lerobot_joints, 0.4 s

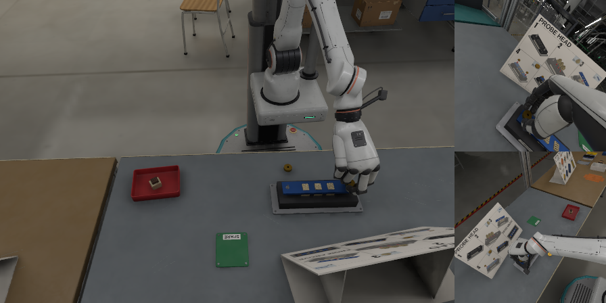R joints -7 4 112 -7 31 -9, 635 91 89, 0 0 -100, 99 12 0, 20, tips 21 44 177, 34 84 178, 9 86 178, -14 60 80, -31 59 72. Torso joints 358. Base. Camera 1148 -279 840, -66 2 -75, 7 100 -4
{"j1.pos": -6.7, "j2.pos": 3.9, "j3.pos": 112.5, "j4.pos": -7.0, "j5.pos": 31.0, "j6.pos": -8.8, "grip.pos": 14, "thumb_x.pos": 20.9, "thumb_y.pos": 44.5, "thumb_z.pos": 176.9, "index_x.pos": 34.0, "index_y.pos": 84.3, "index_z.pos": 178.4, "middle_x.pos": 8.6, "middle_y.pos": 86.4, "middle_z.pos": 177.8, "ring_x.pos": -14.5, "ring_y.pos": 60.4, "ring_z.pos": 80.0, "little_x.pos": -31.0, "little_y.pos": 59.3, "little_z.pos": 72.4, "t1.pos": 358.1, "forward.pos": 0.0, "left.pos": 0.0, "turn_left.pos": 0.0}

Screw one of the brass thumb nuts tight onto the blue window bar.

{"j1.pos": -3.3, "j2.pos": 6.6, "j3.pos": 109.5, "j4.pos": 11.3, "j5.pos": 34.7, "j6.pos": -39.5, "grip.pos": 28, "thumb_x.pos": 21.1, "thumb_y.pos": 34.7, "thumb_z.pos": 176.2, "index_x.pos": 34.0, "index_y.pos": 95.8, "index_z.pos": 178.4, "middle_x.pos": 8.7, "middle_y.pos": 95.9, "middle_z.pos": 177.8, "ring_x.pos": -14.5, "ring_y.pos": 58.9, "ring_z.pos": 84.0, "little_x.pos": -31.0, "little_y.pos": 58.3, "little_z.pos": 75.9, "t1.pos": 358.1, "forward.pos": 0.1, "left.pos": 0.0, "turn_left.pos": 0.0}
